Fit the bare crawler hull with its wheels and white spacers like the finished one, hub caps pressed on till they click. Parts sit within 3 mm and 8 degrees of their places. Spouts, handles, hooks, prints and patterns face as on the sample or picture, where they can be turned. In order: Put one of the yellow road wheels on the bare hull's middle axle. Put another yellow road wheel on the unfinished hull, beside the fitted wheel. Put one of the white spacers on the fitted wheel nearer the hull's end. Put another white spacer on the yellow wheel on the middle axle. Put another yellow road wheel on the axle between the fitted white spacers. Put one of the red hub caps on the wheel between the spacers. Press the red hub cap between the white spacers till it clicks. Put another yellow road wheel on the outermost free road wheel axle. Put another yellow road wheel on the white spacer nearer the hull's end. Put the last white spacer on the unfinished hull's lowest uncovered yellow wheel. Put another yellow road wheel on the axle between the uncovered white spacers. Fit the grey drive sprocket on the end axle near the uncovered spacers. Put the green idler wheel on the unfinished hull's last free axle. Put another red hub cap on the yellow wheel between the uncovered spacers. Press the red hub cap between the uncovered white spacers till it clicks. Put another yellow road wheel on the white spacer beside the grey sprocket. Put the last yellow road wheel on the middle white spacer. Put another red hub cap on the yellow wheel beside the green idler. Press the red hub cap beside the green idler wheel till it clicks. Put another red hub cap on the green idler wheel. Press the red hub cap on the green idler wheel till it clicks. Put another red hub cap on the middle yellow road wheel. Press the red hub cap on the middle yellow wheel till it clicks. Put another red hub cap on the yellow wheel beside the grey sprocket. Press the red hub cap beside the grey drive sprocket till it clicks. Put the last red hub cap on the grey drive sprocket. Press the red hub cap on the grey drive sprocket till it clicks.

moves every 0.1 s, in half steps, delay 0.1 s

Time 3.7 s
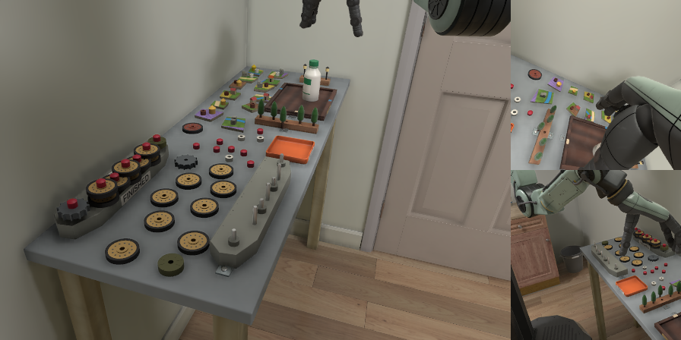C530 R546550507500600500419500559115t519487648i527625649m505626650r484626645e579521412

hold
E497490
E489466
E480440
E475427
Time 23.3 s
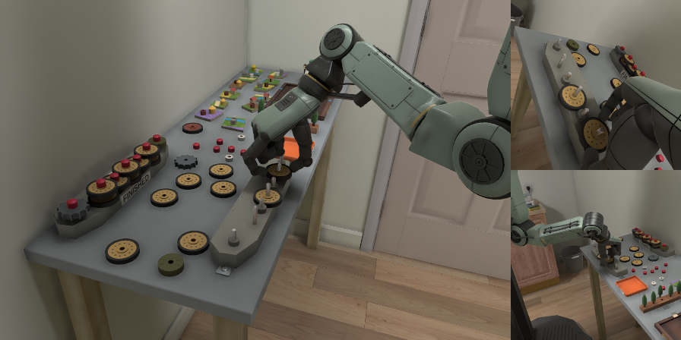C530 R515606427500600500406500466029t521523630i522589631m508553576r486551568e582560367

R502514499t500504499i500497499m500501500r500501499
R502510499t500501500i500499500m500501500r500501500
R500506500t500500501i500500501m500499500r500499500
Rt500499502i500500502m500499500r500499501
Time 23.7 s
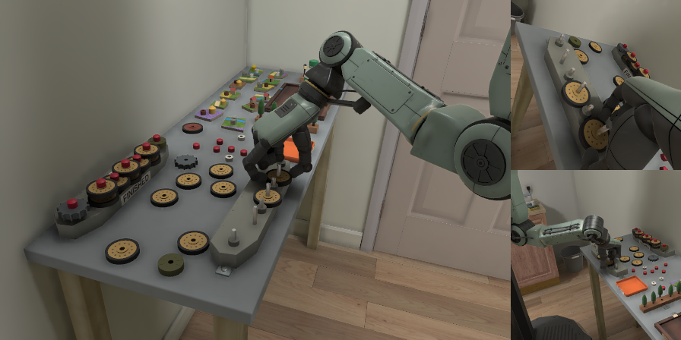C530 R515609427500600500406500466030t521523631i522590631m508554576r486552568e582560367

Rt498499503i500501503
Rt497499503i499502503
Ri499502503
R500502500i499503503
R500498500t501500501i499504505
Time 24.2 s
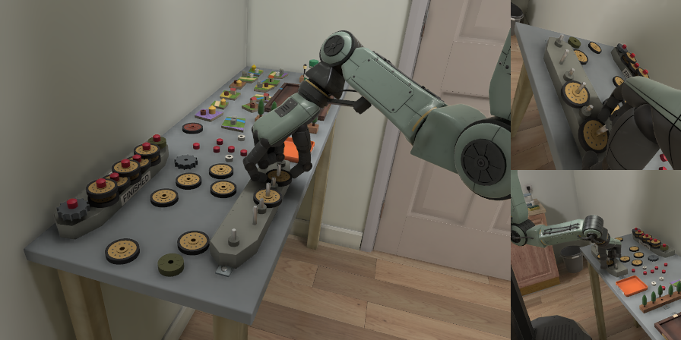C530 R515608427500600500406500466032t519520634i522590633m508553576r486551569e582560367

R500492500t501499502i499505505
R498484504
R498476511500498500500t501500501
R496468532500496500500t501500499i500500499m500500505r500499504
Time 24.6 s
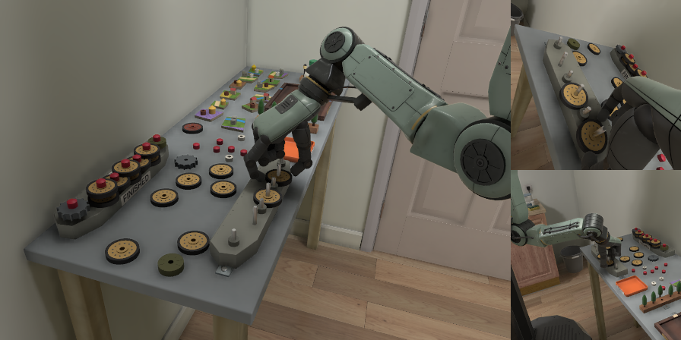C530 R515606427500600500406500466035t520520636i521594638m508553576r486551569e582560367

R490466557500494500500t501502495i500498497m500500513r500498511
R485476581499490498500t502505493i502495493
R484490596499488498500t502508494i502492494
R484496603500488500500t501510497i502491496
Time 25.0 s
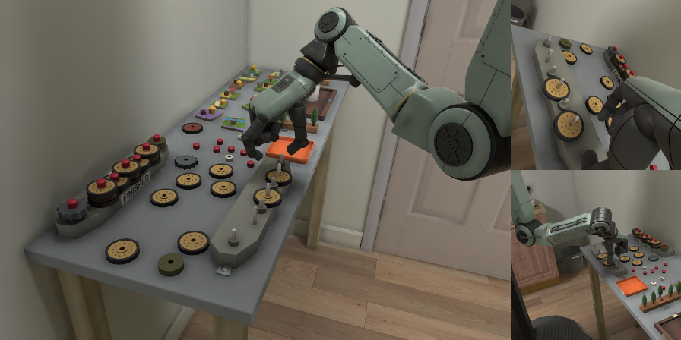C530 R513600442500600500408500460029t521523631i522591633m508553588r486548579e573558385

R486498602500490500500i501490499
R486498602502490499500t500505500i500494500
R483502599503488500500t500503500i500495500
R486510589501490502500t500500499i500497500
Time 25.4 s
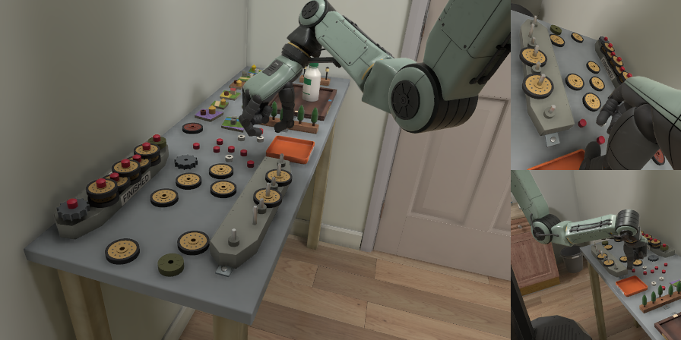C530 R510600462500600499412500453016t522531629i523581631m508553589r486549579e567553403

R488520578500492500500t500500499
R490524564503494500500t500502500
R493524545503494500500t500500501i500499499
R496520525t501501500i501497499m500500499r500500499
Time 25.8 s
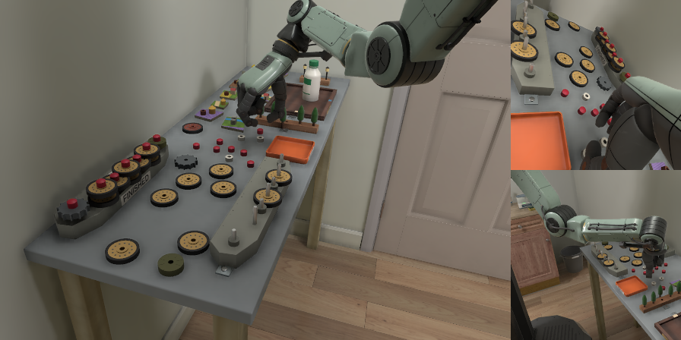C530 R507603480500600499415499447014t522533628i523578631m508553589r486549579e561543421

Ri500499500m500500501r500500501
Rt500501499i500499500r500500501
R500500500t500502500i500501500r500500501
Ri500501500
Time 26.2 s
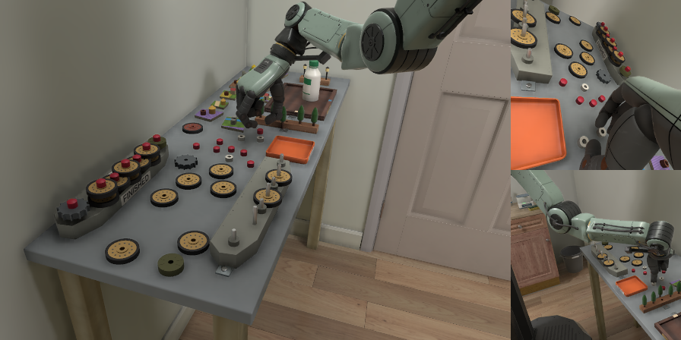C530 R507606483500600500416500446012t523534628i523576630m508553590r486549580e560540424

hold
hold
R500520500
R500540500
R500544500
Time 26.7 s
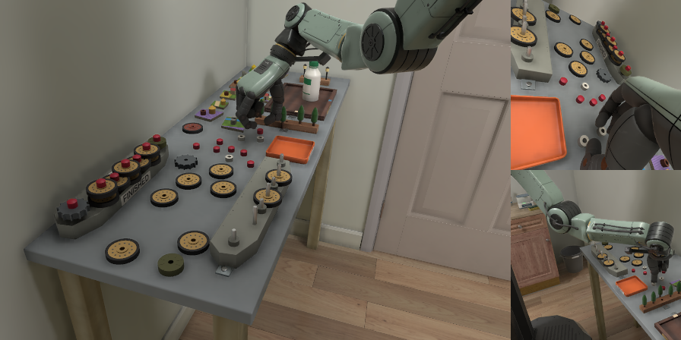C530 R507609483500600500416500446011t523535629i524577630m508553590r486549580e560539425

R498538501t500501500i500498500
R500526500t499504500i500495500
R500514500t500504500
Ri501495500
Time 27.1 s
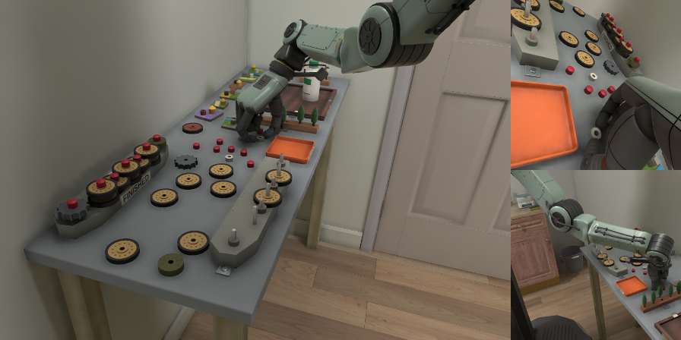C530 R506616483500600499416500446009t522536629i524576631m508553590r486549580e559538427

Rt500499500i500499501
Rt500499499i500499499m500500499r500500499
Rt500502498i500498498m500499496r500500496
hold
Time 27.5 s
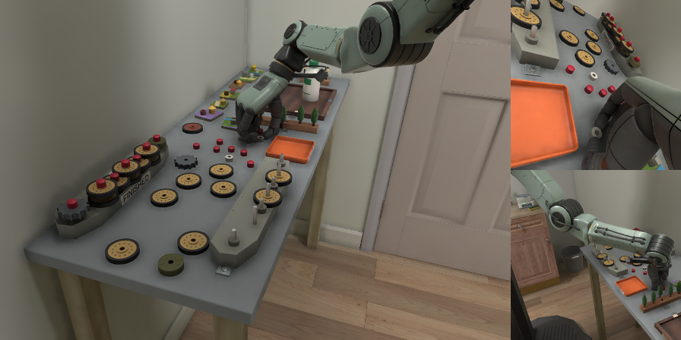C530 R506616483500600500416500446006t522537628i524572630m508553590r486549580e559538427

Rt501504499i501497500m500500496r500500496
R500496500i500497500m500500496r500500497
R500490497m500500496r500500497
R501482494t500502500i500498500m500500496r500500497
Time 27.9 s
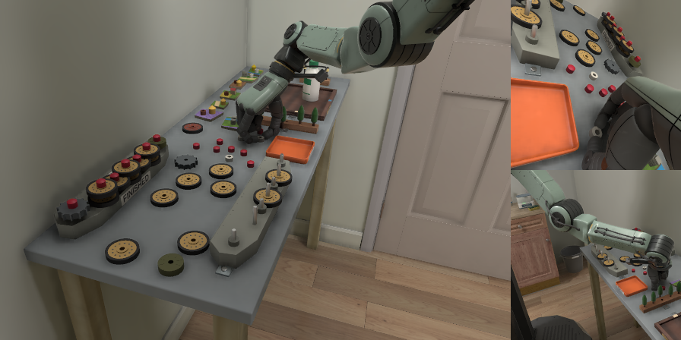C530 R506616483500600500416500446004t522539628i524572630m508552584r486549575e559538426

R501478487500504500500t500501500m500500496r500501497
R503472473500508500500m500501498
R506466461500510500500r500501500
R509464451500512500500m500500501
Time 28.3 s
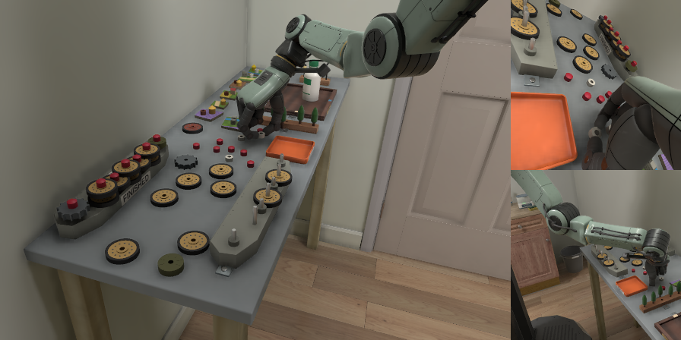C530 R507610479500600500414500449005t522538628i524572630m508553580r486550571e562545418

R509464444500514500500
R509464438499516498500t500503499i500497499
R510464433497518500500m500500499r500500498
R513466423498520501500m500501497r500501497
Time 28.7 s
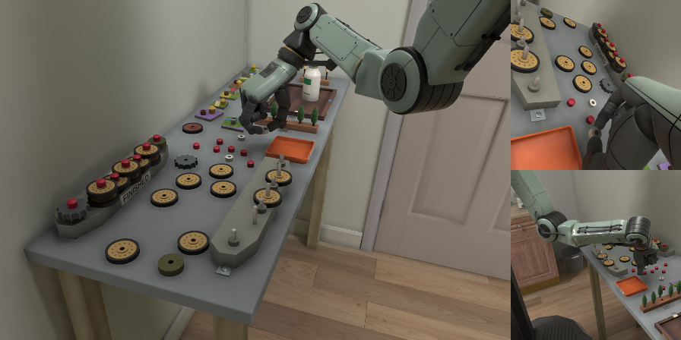C530 R509602467500600501409500459005t522539628i524571630m508553581r486550572e568553402

R515472415498522501500t501504499i501497498
R514484411499524498500t501505499i501496498m500501497r500501498
R513494409499524498500r500501498
R514500408497524500500m500500498
